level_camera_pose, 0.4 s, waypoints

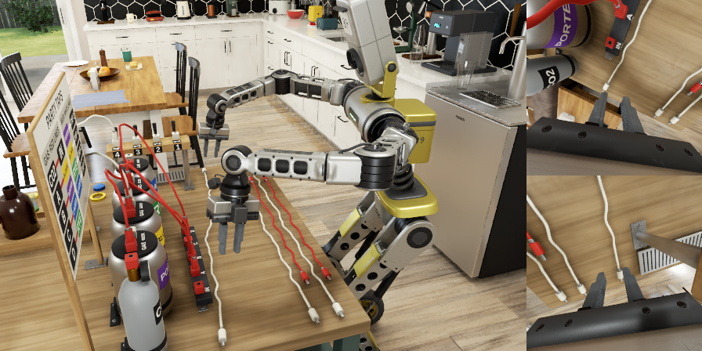R -217 658 1506, -20 98 9, -95 -17 -25, 30. L -90 589 802, -13 97 -22, 89 21 41, 25. Base. Camera 1535, -1 45 89, 100 2 0
R446665627480598509405483475030 L478647450487597478589521541025 B500500500

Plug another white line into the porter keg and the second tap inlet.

R436677642480591537411499454030 L473677429506591458599501516025
